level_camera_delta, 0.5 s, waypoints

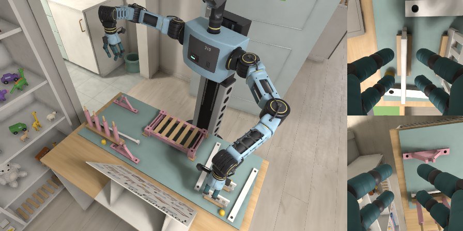R -288 643 1012, 0 100 -1, 80 0 -60, 27, tips 19 -22 131, 19 21 131, -19 21 131, -19 -22 131. L 208 855 366, 0 100 0, 50 0 86, 24, tips 19 20 131, 19 -20 131, -19 -21 131, -19 20 131. Base. Camera 961, 4 74 67, 100 -5 0

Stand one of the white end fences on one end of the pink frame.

R500500500500500500499t500501500i500500500m500499500r500501500 L498523499501501501480t500494499i500509498m500509498r500491498 B500500500
